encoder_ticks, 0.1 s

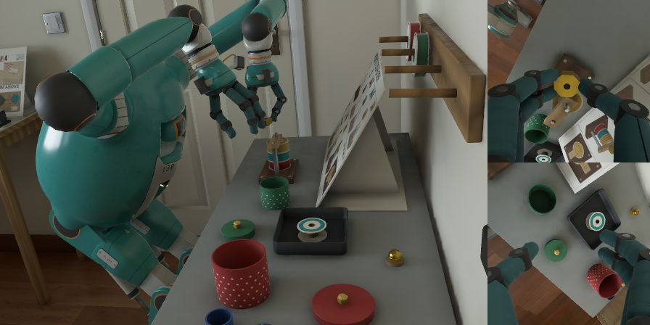R joints 127 96 -58 135 -77 93 -80, 429 -241 971, 38 1 -92, 80 -50 33, 71, tips 0 -45 145, 12 44 147, -12 43 147. L joints 143 58 -86 119 -66 82 125, 401 49 898, 0 -2 -100, 81 59 -1, 22, tips 0 19 144, 12 -19 146, -12 -20 146. Torso joints 313. Base. Camera 735 -1157 1287, -30 88 -38, 95 27 -12
3491,3144,1390,3582,1170,3111,1139,71,0,-45,145,12,44,147,-12,43,147,3674,2708,1068,3402,1292,2979,3474,22,0,19,144,12,-19,146,-12,-20,146,313,0,0,2048

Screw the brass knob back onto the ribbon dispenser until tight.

3490,3145,1390,3583,1170,3111,1138,72,0,-45,145,12,43,147,-12,43,147,3694,2662,1064,3325,1307,2991,3548,7,0,7,140,12,-10,143,-12,-10,143,313,0,0,2048
